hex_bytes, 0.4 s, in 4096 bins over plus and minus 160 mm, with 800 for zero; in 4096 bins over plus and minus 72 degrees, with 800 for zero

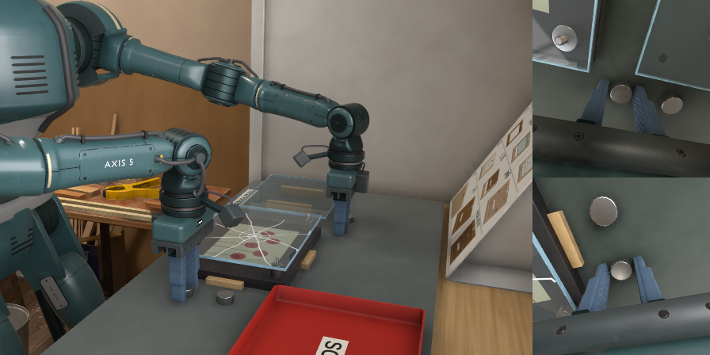R -113 406 790, -1 100 0, -31 0 -95, 32. L 156 407 1059, 0 100 0, 30 0 95, 32. Base. Camera 431, 1 28 96, 100 -2 0

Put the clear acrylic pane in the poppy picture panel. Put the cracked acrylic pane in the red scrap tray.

7EE7FF6797FF800732B618128096D1801800846B61800800800
